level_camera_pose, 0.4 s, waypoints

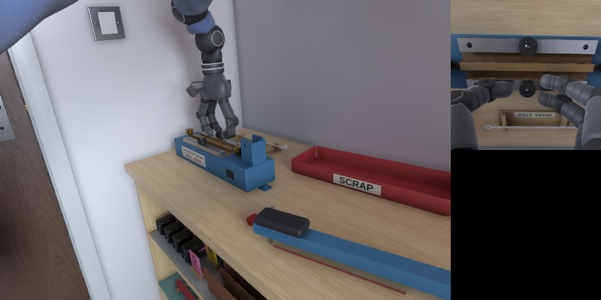R -41 259 822, 0 100 0, -55 0 84, 37, tips 0 -30 158, 15 30 160, -15 30 160. Camera 339, -3 35 94, 100 10 0
R490565455500600500445500584037t500500500i500500500m500500500

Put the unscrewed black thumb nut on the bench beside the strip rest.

R490565456500600500448500586030t500502499i500494500m500494500
